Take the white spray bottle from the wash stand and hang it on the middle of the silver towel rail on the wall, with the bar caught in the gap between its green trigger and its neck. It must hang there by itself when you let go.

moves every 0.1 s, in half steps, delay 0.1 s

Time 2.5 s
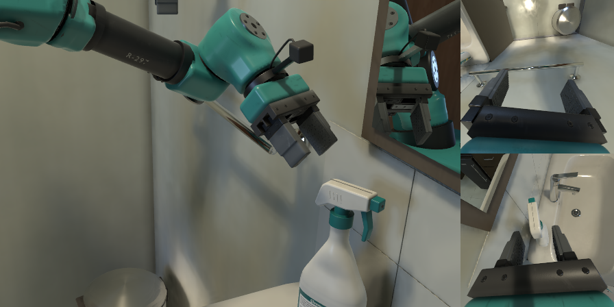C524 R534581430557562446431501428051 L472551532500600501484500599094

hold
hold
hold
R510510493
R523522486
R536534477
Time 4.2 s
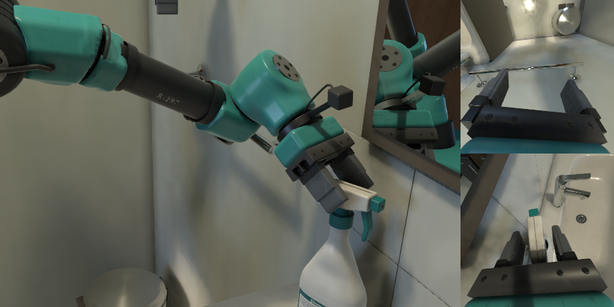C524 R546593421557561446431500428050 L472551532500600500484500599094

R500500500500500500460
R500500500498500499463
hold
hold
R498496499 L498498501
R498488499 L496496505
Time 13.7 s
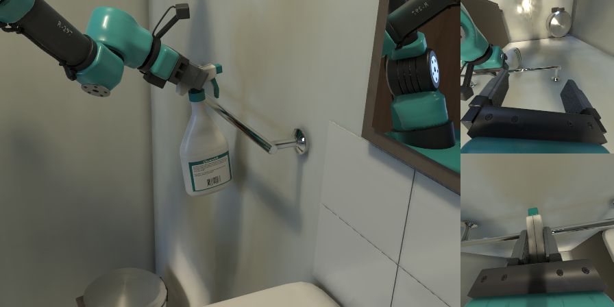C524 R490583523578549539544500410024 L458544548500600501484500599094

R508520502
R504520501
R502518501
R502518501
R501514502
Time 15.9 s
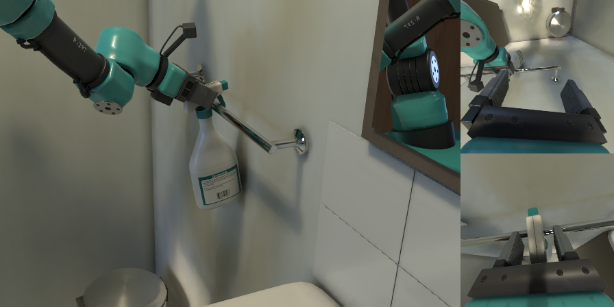C524 R491591523578549539545500410054 L458544548500600500484500599094

R460476480
R448472473
R440472468
R435472467
R431472466
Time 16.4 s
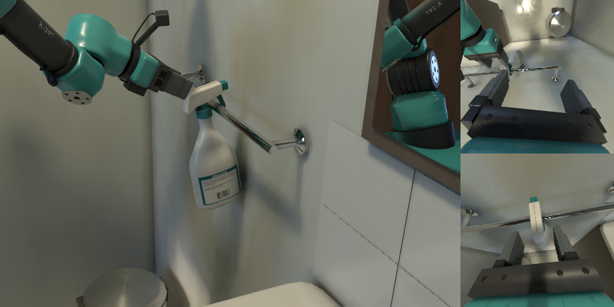C524 R476583516578549539545500411054 L458544548500600500484500599094

R440476470
R456482479
R474490488
R490496493
hold
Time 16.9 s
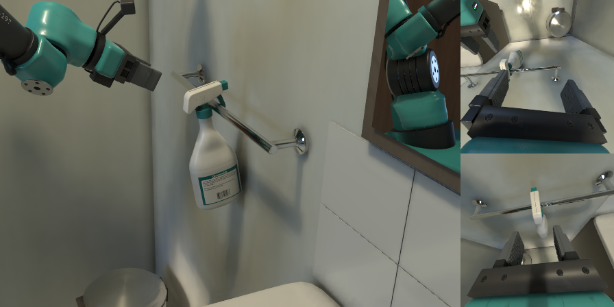C524 R466579511578549539545500411054 L458544548500600500484500599094

hold
hold
hold
hold
hold
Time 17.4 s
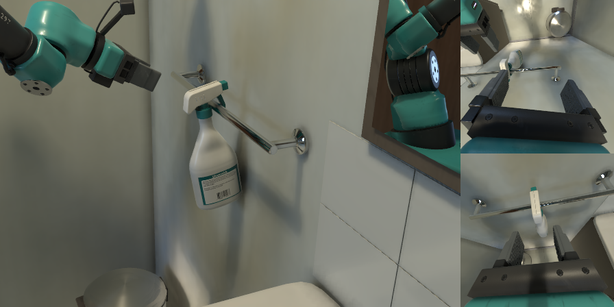C524 R466579511578549539545500410054 L458544548500600500484500599094

hold
hold
hold
hold
hold
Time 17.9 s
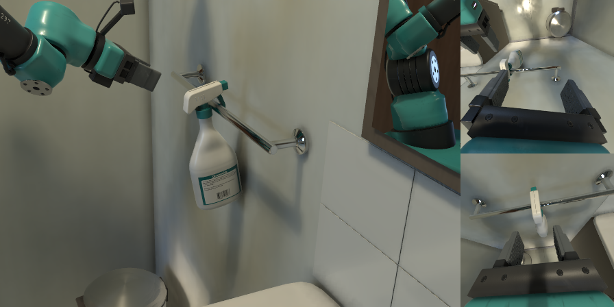C524 R466579511578549539545500410054 L458544548500600500484500599094

done
